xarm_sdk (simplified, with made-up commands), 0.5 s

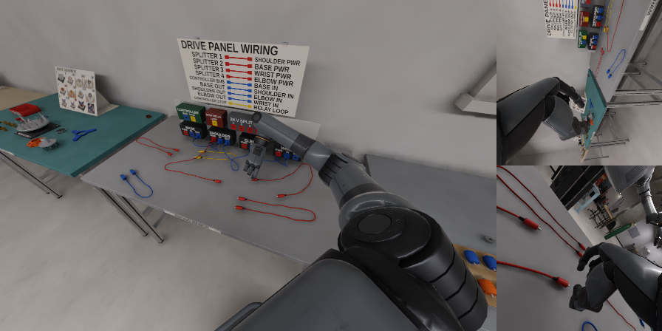R 554 -323 48, 13 21 -97, -67 74 7, 16, tips 17 24 108, 26 68 109, 6 44 75, -13 40 66. L 517 392 286, 66 41 -64, -64 74 -19, 15, tips 17 -24 123, 25 -69 125, 6 -44 75, -13 -40 66. Base. Head -31 44. Camera 121 -42 598, 62 -37 -70, -51 -86 0
right.set_servo_cartesian([553.9, -323.5, 48.1, 175.8, 13.9, -139.1])
right.set_gripper_position(139)
right.move_thumb(17.1, 24.0, 107.6)
right.move_index(25.9, 68.4, 109.3)
right.move_middle(5.6, 44.0, 74.6)
right.move_ring(-13.1, 40.0, 66.3)
left.set_servo_cartesian([516.9, 391.5, 285.6, -163.8, 48.5, -127.0])
left.set_gripper_position(134)
left.move_thumb(17.1, -24.5, 123.2)
left.move_index(25.5, -68.6, 124.9)
left.move_middle(5.6, -43.7, 74.9)
left.move_ring(-13.1, -40.4, 66.2)
base.move(0.0, 0.0, 0.0)
head.move(-31.0, 44.0)

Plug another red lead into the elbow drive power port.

right.set_servo_cartesian([546.3, -335.2, 3.0, 173.4, 13.1, -141.2])
right.set_gripper_position(93)
right.move_thumb(17.4, 27.3, 107.2)
right.move_index(25.7, 64.1, 108.6)
right.move_middle(5.6, 43.0, 74.6)
right.move_ring(-13.1, 40.0, 67.1)
left.set_servo_cartesian([517.0, 391.3, 285.6, -163.8, 48.5, -127.0])
left.set_gripper_position(137)
left.move_thumb(17.1, -24.3, 123.2)
left.move_index(25.1, -68.6, 124.9)
left.move_middle(5.6, -43.3, 74.3)
left.move_ring(-13.2, -40.7, 66.6)
